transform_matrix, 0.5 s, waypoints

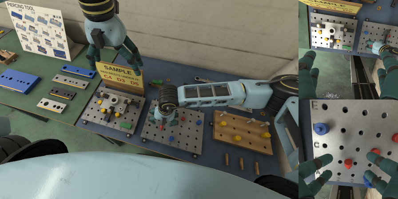R 324 -24 70, 0 -1 -100, 0 -100 1, 54, tips 19 -32 117, 19 39 124, -19 38 123, -19 -38 124. L 363 143 376, 0 0 -100, 0 -100 0, 112, tips 19 66 131, 19 -66 131, -19 -66 131, -19 66 131. Base. Camera 119 10 634, 48 7 -87, 15 -99 0
right matrix: 1.000 -0.003 -0.004 0.324 -0.003 -1.000 -0.005 -0.024 -0.004 0.005 -1.000 0.070; gripper: 0.054; thumb: 0.019 -0.032 0.117; index: 0.019 0.039 0.124; middle: -0.019 0.038 0.123; ring: -0.019 -0.038 0.124
left matrix: 1.000 0.001 -0.002 0.363 0.001 -1.000 -0.002 0.143 -0.002 0.002 -1.000 0.376; gripper: 0.112; thumb: 0.019 0.066 0.131; index: 0.019 -0.066 0.131; middle: -0.019 -0.066 0.131; ring: -0.019 0.066 0.131
base: 0.000 0.000 0.000

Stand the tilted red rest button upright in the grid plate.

right matrix: 1.000 0.010 0.001 0.324 0.010 -1.000 0.004 -0.024 0.001 -0.004 -1.000 0.045; gripper: 0.031; thumb: 0.019 -0.023 0.109; index: 0.019 0.024 0.110; middle: -0.019 0.024 0.110; ring: -0.019 -0.024 0.110
left matrix: 1.000 0.001 -0.002 0.362 0.001 -1.000 -0.002 0.143 -0.002 0.002 -1.000 0.376
